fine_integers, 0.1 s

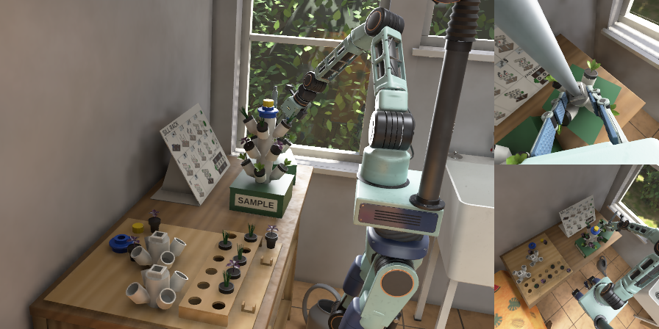R 433 -489 197, 51 -27 -81, -47 -88 0, 48. Base. Camera 131 1395 790, 20 -91 -36, -97 -23 5
43320,-48856,19695,27775,-6920,8901,4787,0,0,0

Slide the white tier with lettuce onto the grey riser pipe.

43277,-48831,19647,27779,-6924,8905,5445,1,2,1
